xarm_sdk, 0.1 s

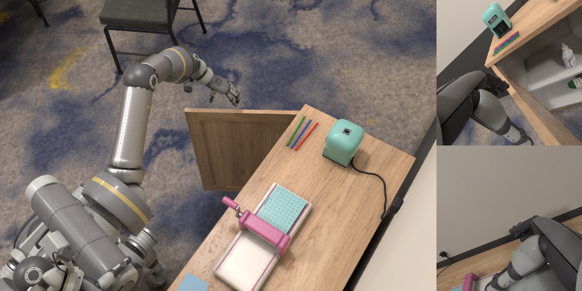R 511 42 1195, 30 82 -48, 90 -41 -15, 81, tips 13 -10 103, 18 89 104, 3 90 105, -11 90 102, -24 88 86. L 211 729 825, 9 1 -100, -93 -35 -9, 81, tips 12 10 103, 18 -88 105, 3 -89 106, -11 -90 102, -24 -88 86. Camera 831 8 2086, -36 38 -85, 81 58 -8
right.set_servo_cartesian([510.5, 41.6, 1194.5, -163.0, -59.7, 50.7])
right.set_gripper_position(850)
right.move_thumb(12.5, -10.3, 103.3)
right.move_index(17.8, 89.0, 104.3)
right.move_middle(3.3, 89.6, 105.3)
right.move_ring(-10.6, 89.9, 102.2)
right.move_little(-23.6, 87.9, 85.7)
left.set_servo_cartesian([210.6, 729.1, 825.4, -175.0, -1.1, -69.5])
left.set_gripper_position(850)
left.move_thumb(12.3, 10.0, 103.4)
left.move_index(17.6, -87.8, 104.7)
left.move_middle(3.4, -89.4, 105.6)
left.move_ring(-10.8, -90.2, 102.5)
left.move_little(-23.6, -88.1, 85.6)

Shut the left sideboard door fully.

right.set_servo_cartesian([510.4, 42.0, 1194.6, -163.0, -59.7, 50.7])
left.set_servo_cartesian([176.6, 758.8, 814.8, -175.9, 5.8, -71.5])
left.move_thumb(12.3, 10.2, 103.5)
left.move_index(17.6, -88.2, 104.6)
left.move_middle(3.5, -89.5, 105.6)
left.move_ring(-10.0, -89.5, 102.5)
left.move_little(-23.7, -88.3, 85.6)
